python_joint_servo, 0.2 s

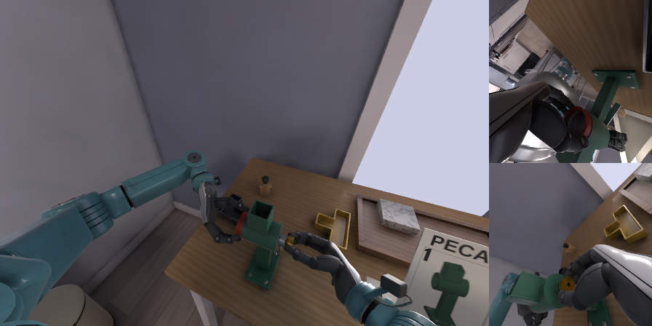R joints 23 26 -44 122 34 -34 103, 431 52 151, -3 100 -1, 93 2 -37, 22, tips 14 27 124, 21 65 125, 4 64 124. L joints 51 49 -45 82 134 -101 155, 428 181 148, 3 -100 0, 89 2 45, 53, tips 15 -13 124, 22 -81 126, 4 -80 125. Torso joints 252. Base. Head 27 36. Camera 169 39 543, 73 37 -58, 45 -89 0
right.servo_j([0.400, 0.455, -0.763, 2.130, 0.592, -0.589, 1.804])
right.gripper.move(0.022)
right.move_thumb(0.014, 0.027, 0.124)
right.move_index(0.021, 0.065, 0.125)
right.move_middle(0.004, 0.064, 0.124)
left.servo_j([0.896, 0.848, -0.779, 1.428, 2.333, -1.766, 2.704])
left.gripper.move(0.053)
left.move_thumb(0.015, -0.013, 0.124)
left.move_index(0.022, -0.081, 0.126)
left.move_middle(0.004, -0.080, 0.125)
torso.move(0.252)
base.move(0.000, 0.000, 0.000)
head.move(0.467, 0.621)

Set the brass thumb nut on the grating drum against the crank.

right.servo_j([0.415, 0.434, -0.746, 2.140, 0.629, -0.691, 1.869])
right.gripper.move(0.007)
right.move_thumb(0.017, 0.043, 0.120)
right.move_index(0.020, 0.056, 0.122)
right.move_middle(0.005, 0.061, 0.123)
left.servo_j([0.827, 0.931, -0.703, 1.618, 2.183, -1.601, 2.473])
left.gripper.move(0.037)
left.move_thumb(0.015, -0.032, 0.121)
left.move_index(0.021, -0.068, 0.124)
left.move_middle(0.004, -0.072, 0.124)
